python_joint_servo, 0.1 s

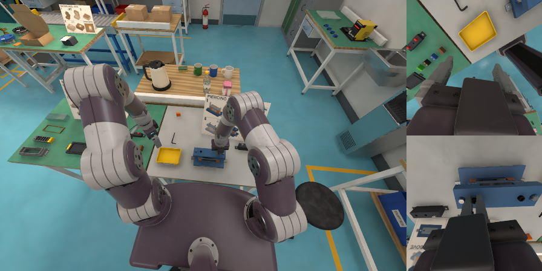R joints -23 45 26 95 -1 13 -165, 405 -45 124, 1 0 -100, -15 99 0, 12. L joints 21 18 29 106 0 28 -66, 380 311 262, -1 -1 -100, -70 -71 1, 94. Torso joints 851. Base. Camera 13 8 914, 54 6 -84, 10 -99 0
right.servo_j([-0.399, 0.788, 0.460, 1.663, -0.019, 0.223, -2.871])
right.gripper.move(0.012)
left.servo_j([0.367, 0.308, 0.499, 1.855, 0.007, 0.491, -1.155])
left.gripper.move(0.094)
torso.move(0.851)
base.move(0.000, 0.000, 0.000)

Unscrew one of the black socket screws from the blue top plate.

right.servo_j([-0.401, 0.786, 0.461, 1.665, -0.017, 0.223, -2.902])
right.gripper.move(0.000)
left.servo_j([0.368, 0.308, 0.500, 1.855, 0.007, 0.491, -1.156])
